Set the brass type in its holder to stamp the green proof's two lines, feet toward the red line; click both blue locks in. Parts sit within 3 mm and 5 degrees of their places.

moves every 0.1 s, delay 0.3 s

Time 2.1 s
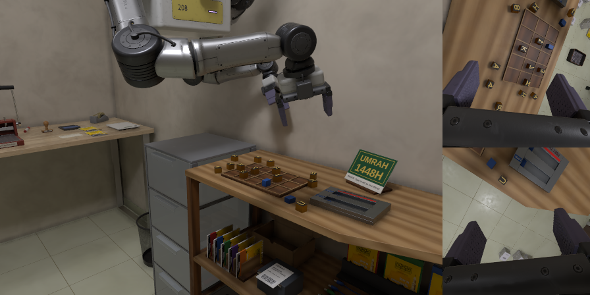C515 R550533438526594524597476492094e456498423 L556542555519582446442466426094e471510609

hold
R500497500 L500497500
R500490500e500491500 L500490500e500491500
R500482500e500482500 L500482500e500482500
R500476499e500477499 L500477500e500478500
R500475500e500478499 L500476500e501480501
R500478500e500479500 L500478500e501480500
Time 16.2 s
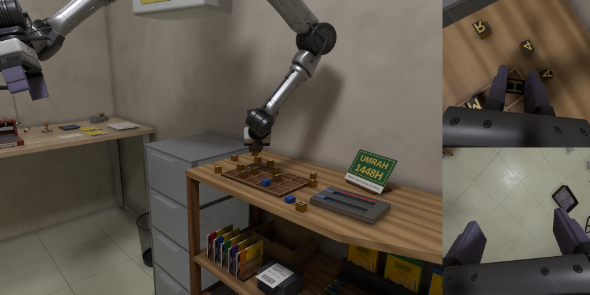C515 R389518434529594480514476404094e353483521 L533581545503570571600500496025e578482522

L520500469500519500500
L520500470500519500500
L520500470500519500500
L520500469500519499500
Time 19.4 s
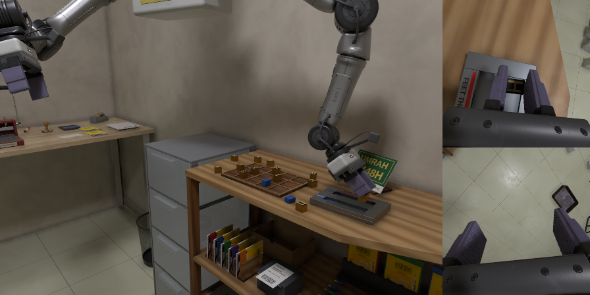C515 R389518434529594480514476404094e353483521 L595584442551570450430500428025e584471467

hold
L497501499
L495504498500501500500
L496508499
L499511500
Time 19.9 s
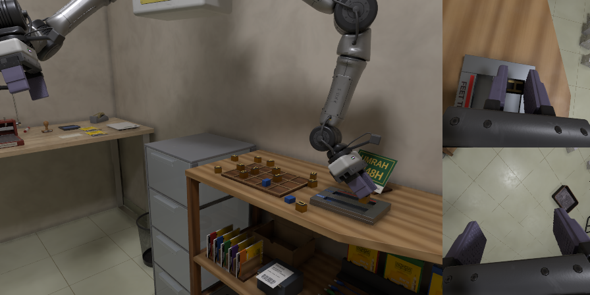C515 R389518434529594480514476404094e353483521 L595585441550570449429500430025e584471467

L500513500
L500512499
L501508499
L502505499
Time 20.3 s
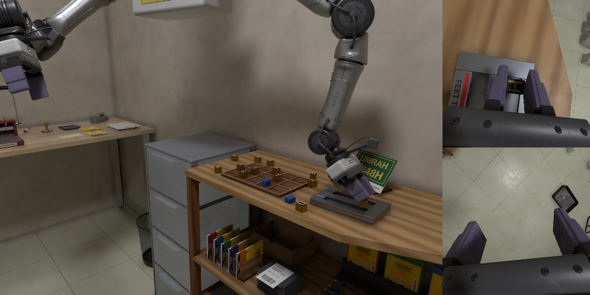C515 R389518434529594480514476404094e353483521 L594588441550570449428500430025e583475468

hold
hold
hold
L500500499
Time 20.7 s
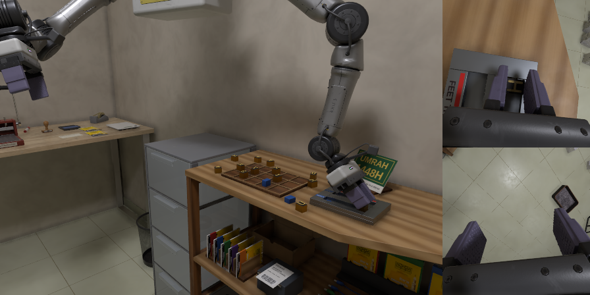C515 R389518434529594480514476404094e353483521 L594592440550570449428500430025e580478469

L500500499500500500517
hold
hold
hold
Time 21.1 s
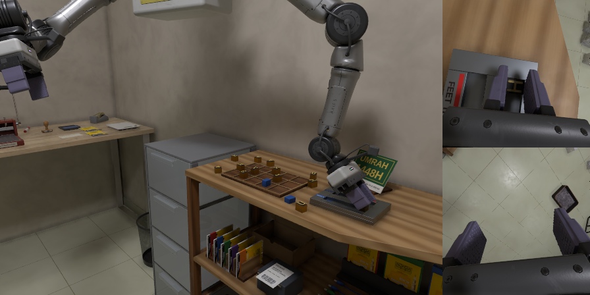C515 R389518434529594480514476404094e353483521 L594592440550570449428500430025e580479469

hold
hold
hold
hold
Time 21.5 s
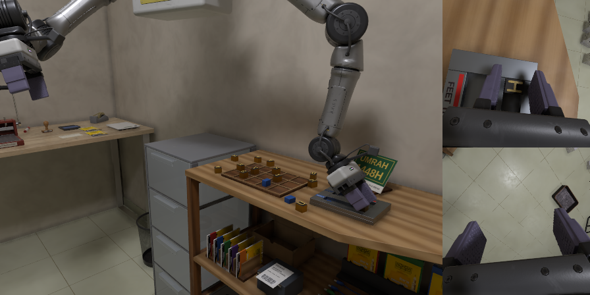C515 R389518434529594480514476404094e353483521 L594592440550570449428500430042e580479469

L500492500
L500484502
L498480507500501500500
L494482516500502500500
L489488527500502500500
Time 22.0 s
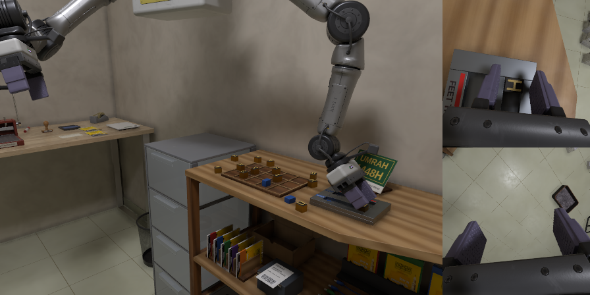C515 R389518434529594480514476404094e353483521 L594590440550570449428500430042e581477469

L486494535500502500500
L482498543500503500500
L481500547500503500500
L481501549500503500500
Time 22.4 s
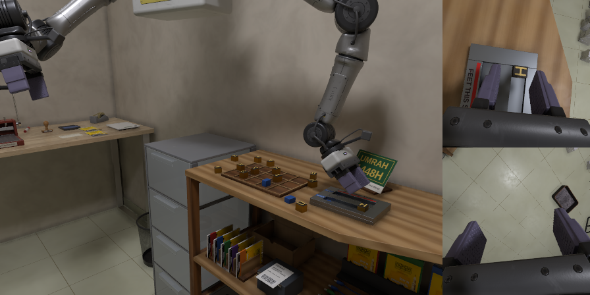C515 R389518434529594480514475404094e353483521 L591583449548570448426500432042e585471468

L480501549500503500500
L480500549500503500500
L480500549500503500500
L481501549
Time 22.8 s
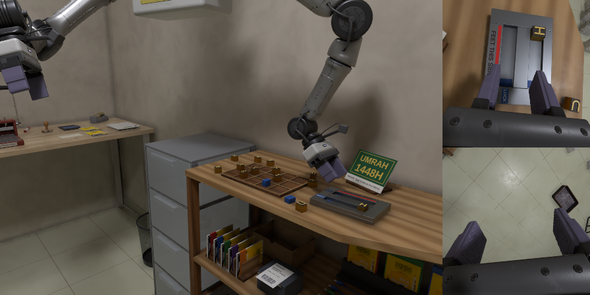C515 R389518434529594480514476404094e353483521 L582583469546570445424500436042e586474476

L480501550500502500500
L480500549500503500500
L481500549500503500500
L481500549500503500500e488514528
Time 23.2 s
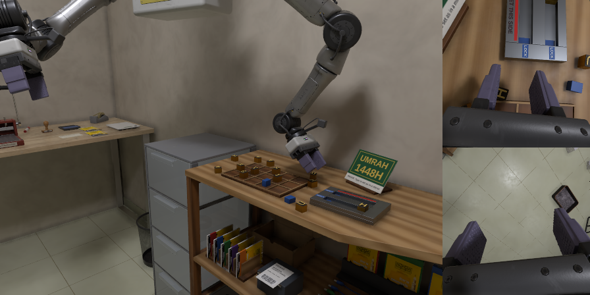C515 R389518434529594480514476404094e353483521 L575583488544570444421500438042e584479487

L480500549500503500500
L480501548500503500500
L481501549500502500500
L480500550500502500500
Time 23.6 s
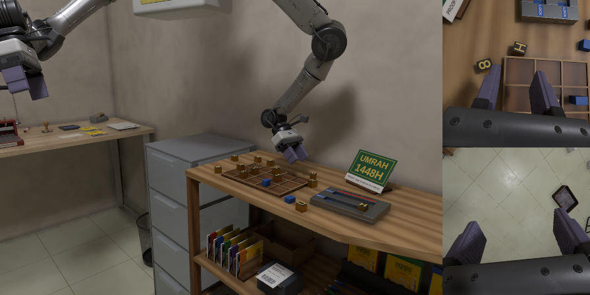C515 R389518434529594481514476404094e353483521 L565583512541570442418500442042e580485500

L480500548500503500500
L482503543500503500500
L486506536500503500500
L489510527
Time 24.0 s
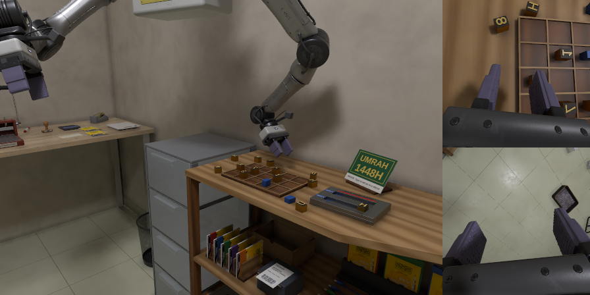C515 R389518434529594481514476404094e353483521 L556583533539570440416500445042e573490515

L492513520501501500500
L496509510
L499503503
hold
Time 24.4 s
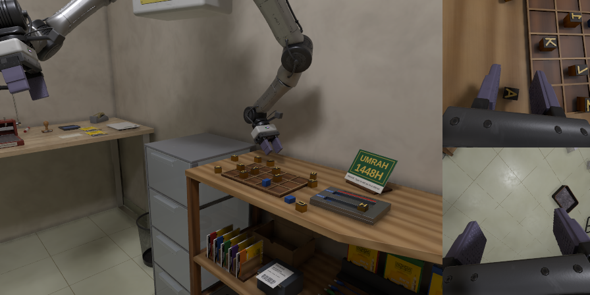C515 R389518434529594481514476404094e353483521 L551586548537570439414500448042e564494527

hold
L499509499500501500500
L499518499500502500500
L498518500
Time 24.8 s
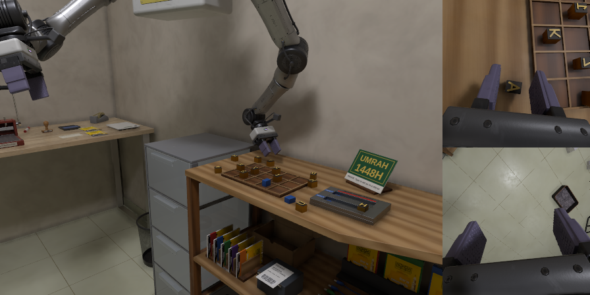C515 R389518434529594480514476404094e353483521 L550588549536570439414500449042e560495529

L499512501
hold
hold
hold
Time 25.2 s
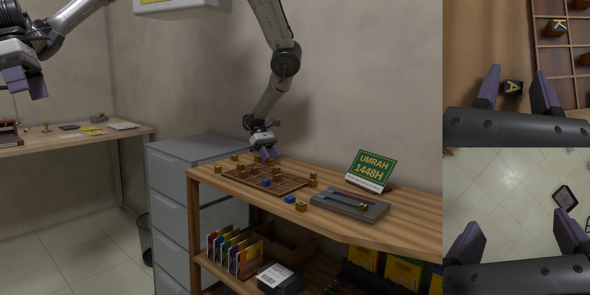C515 R389518434529594480514476404094e353483521 L549594549535570438413500450042e555498531

hold
L500500500500500500460
L500500500500500500460
L500500500500500500460
hold
L500500500500500500468
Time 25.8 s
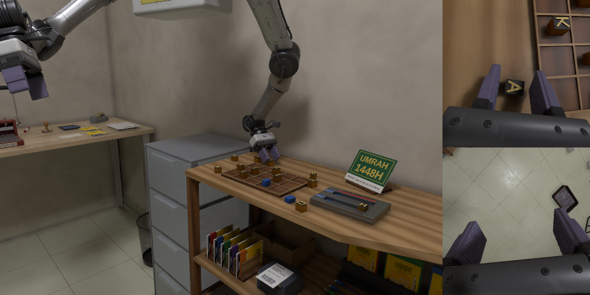C515 R389518434529594480514476404094e353483521 L550595549535570438413500450042e554498531

hold
hold
hold
hold
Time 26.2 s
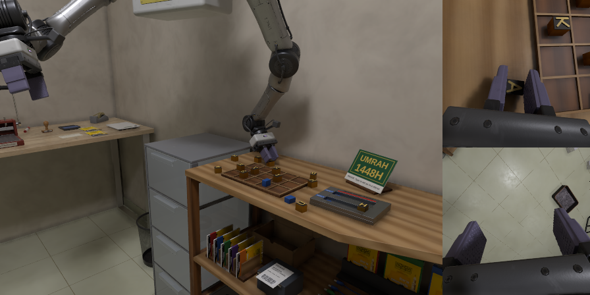C515 R389518434529594480514476404094e353483521 L550595549535570438413500450025e554498531

hold
L500493500
L501485499
L504474492
L507469482499498500500
L512476471499497500500e531487472
L515487462500497500500
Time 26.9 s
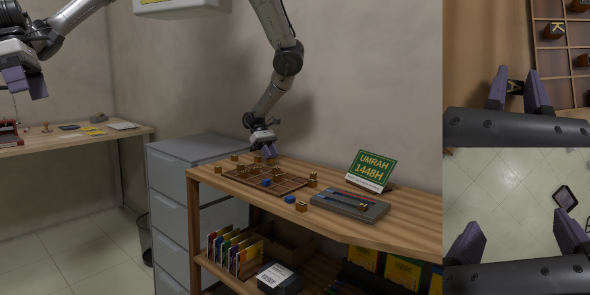C515 R389518434529594480514476404094e353483521 L550590549535571439413500450025e557497530

L517495454500497500500
L519499449500497500500
L520500447499497500500
L520500447499497500500
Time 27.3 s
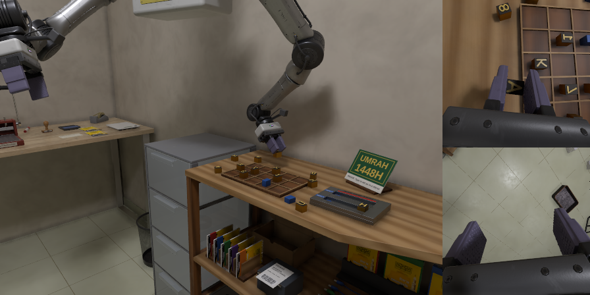C515 R389518434529594480514475404094e353483521 L555581535538571440416500446025e571491519

L520500448500497500500
L520499448500497500500
L520499448500497500500
L520500448500497500500
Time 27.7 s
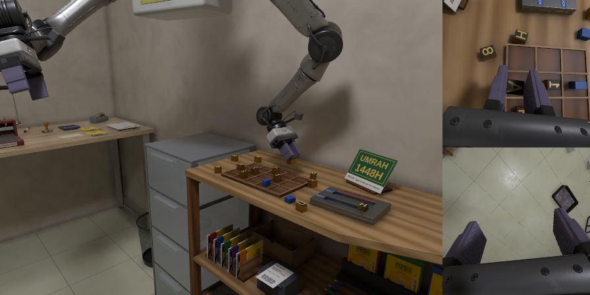C515 R389518434529594480514475404094e353483521 L564581512541570442418500442025e579486504

L520500448500497500500
L520500447500497500500
L520499447500497500500
L520499448500497500500e502487470
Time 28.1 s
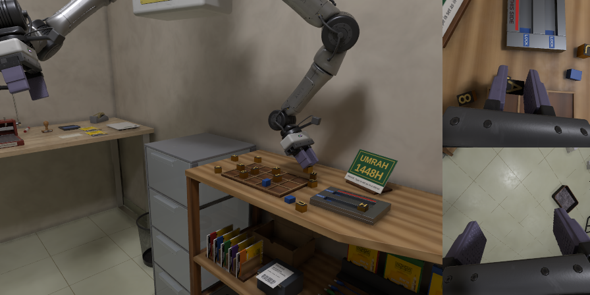C515 R389518434529594480514475404094e353483521 L572581490543570444421500439025e584480490

L520500448500497500500
L520500449500497500500
L518501455500497500500
L515503462500497500500
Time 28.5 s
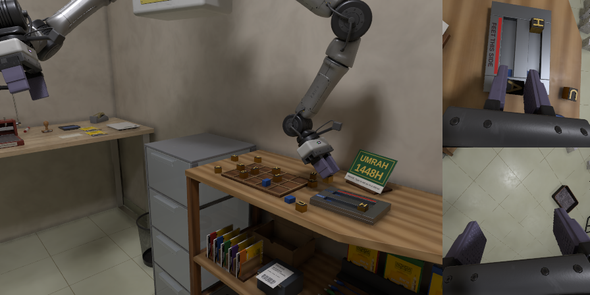C515 R389518434529594480514476404094e353483521 L581581467546570446424500435025e586474477

L511507471500497500500
L508509480500498500500
L504506490500499500500
L501502497
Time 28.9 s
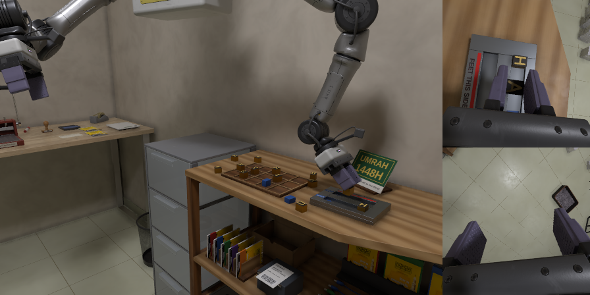C515 R389518434529594480514476404094e353483521 L588583448548570448427500432025e586471469

hold
hold
hold
L500506500
L501513499
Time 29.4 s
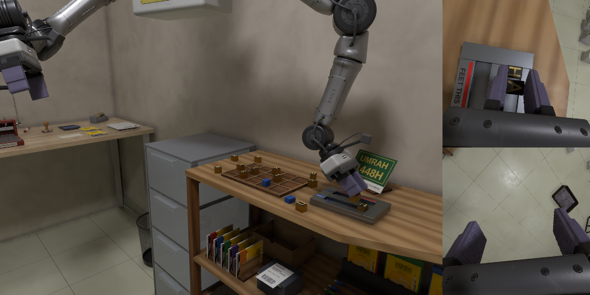C515 R389518434529594480514476404094e353483521 L590585444549570449428500431025e584472468

L500515500
L500512500
L501508499
L502505497
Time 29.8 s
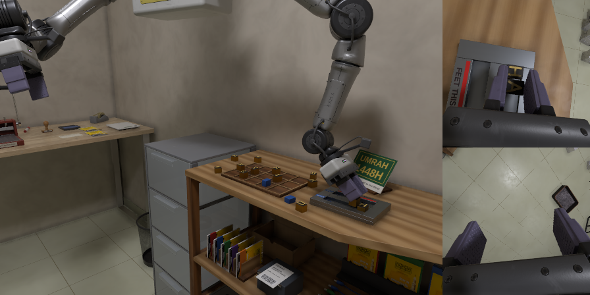C515 R389518434529594480514476404094e353483521 L590589444549570449428500431025e583475469

hold
hold
L501501500500500500517
hold
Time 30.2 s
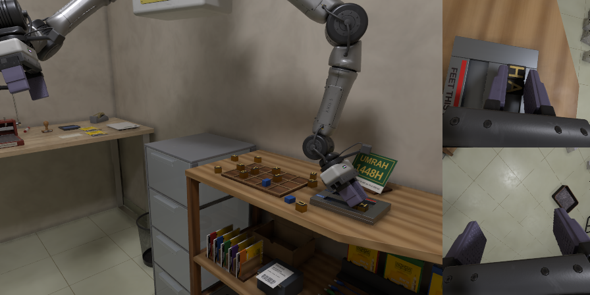C515 R389518434529594480514476404094e353483521 L591592444549571449428500431025e581478471

hold
hold
hold
hold
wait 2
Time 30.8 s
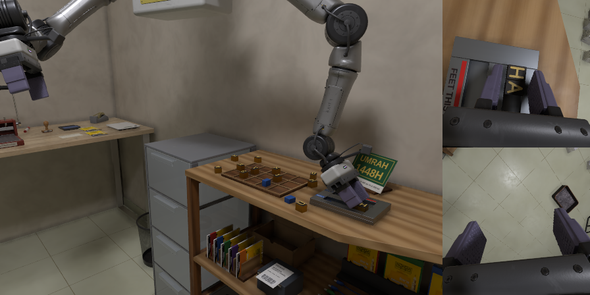C515 R389519434529594480514476404094e353483521 L591592443549571449428500431042e581479471

L500491500
L499483501500499500500
L496481507500495500500
L491483516500491500500
L485489527500488500500
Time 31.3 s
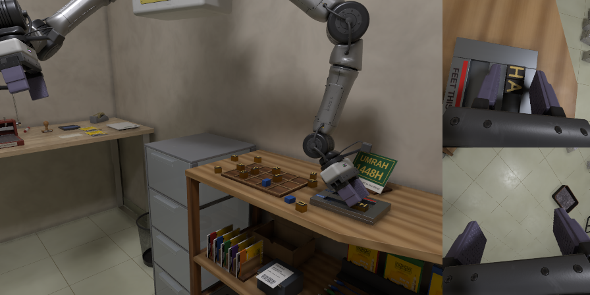C515 R389518434529594480514476404094e353483521 L591590444549571449428500431042e581477470

L481494534500486500500
L476499542500485500500
L474500546500485500500
L473501548500485500500
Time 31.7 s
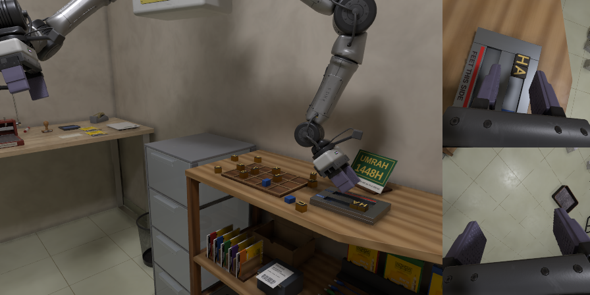C515 R389518434529594480514475404094e353483521 L586583452556571456439500421042e585472469

L473501547500485500500
L472500548500485500500
L472500548500485499500
L472501548500484499500e489518523
